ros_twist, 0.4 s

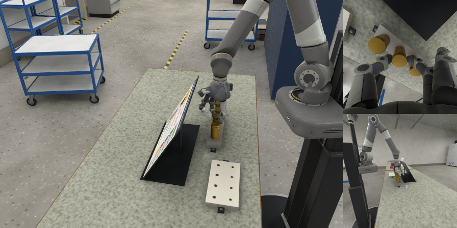R 406 -99 118, 0 0 -100, 33 -94 0, 34, tips 0 -31 176, 30 102 174, 0 27 178, -30 102 174. Base. Camera 652 1032 854, -3 -84 -54, -100 5 -2

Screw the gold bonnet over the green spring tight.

twist: {linear: {x: 0.001, y: -0.001, z: -0.001}, angular: {x: 0.00, y: 0.00, z: 0.93}}
gripper: {position: 0.046}
thumb: {thumb_x: 0.000, thumb_y: -0.021, thumb_z: 0.001}
index: {index_x: 0.000, index_y: 0.013, index_z: -0.010}
middle: {middle_x: 0.000, middle_y: 0.023, middle_z: 0.001}
ring: {ring_x: 0.000, ring_y: 0.015, ring_z: -0.009}
cmd_vel: {linear: {x: 0.000, y: 0.000}, angular: {z: 0.000}}
